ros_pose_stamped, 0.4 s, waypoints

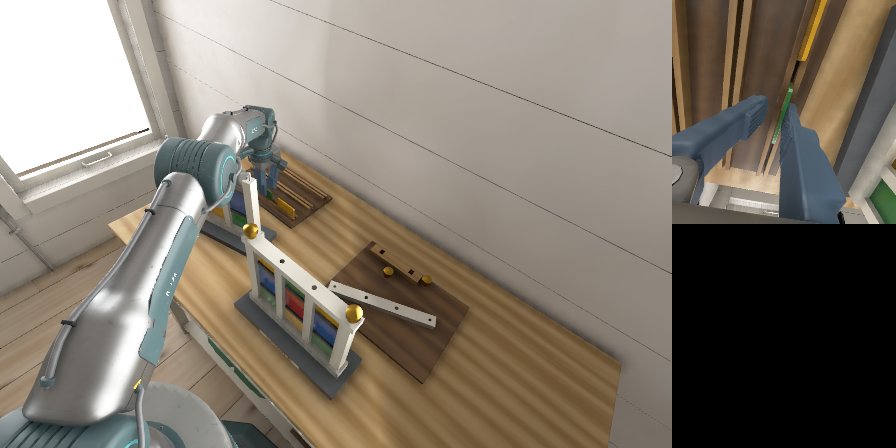R 702 373 785, 0 0 -100, -99 10 0, 22. Base. Camera 141 -202 1500, 60 32 -73, 56 -82 11
pose: {position: {x: 0.7021, y: 0.3728, z: 0.7847}, orientation: {x: -0.671, y: 0.742, z: -0.001, w: 0.001}}
gripper: {position: 0.0215}
base: {forward: 0.0000, left: 0.0000, turn_left: 0.000}

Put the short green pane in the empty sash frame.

pose: {position: {x: 0.7022, y: 0.3731, z: 0.7842}, orientation: {x: -0.671, y: 0.741, z: 0.002, w: 0.002}}
gripper: {position: 0.0055}
